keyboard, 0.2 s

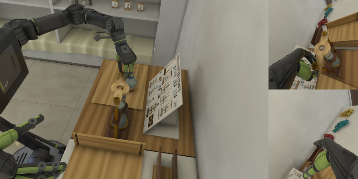R -155 393 246, 73 29 62, 54 33 -78, 96, tips 15 -12 123, 21 106 124, 4 106 125, -13 107 122, -28 104 102. L -9 623 790, 1 100 1, -57 0 82, 30, tips 16 -24 124, 24 -69 126, 6 -70 125, -10 -41 62, -21 -40 57. Base. Camera 1699, 5 68 73, 100 -7 0

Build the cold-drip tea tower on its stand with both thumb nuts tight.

R> s1 L> s1 q19 ring 0 0 1 little 0 0 1
